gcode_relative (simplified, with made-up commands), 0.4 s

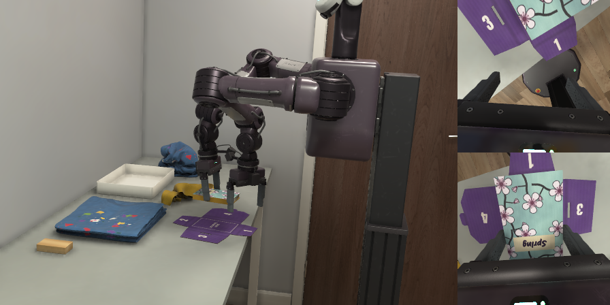R 458 -119 114, -15 1 -99, 8 100 0, 89. L 320 -34 114, 0 0 -100, -63 -77 0, 110. Base. Camera -5 1553 636, 23 -95 -21, -97 -25 5

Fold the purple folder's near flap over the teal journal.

T1 G91 G1 X-0.2 Y-0.2 Z-42.9 A0.0 B0.0 C0.0 S79.6
T2 G91 G1 X-17.2 Y-19.1 Z-48.7 A-0.3 B-0.2 C-0.5 S72.6
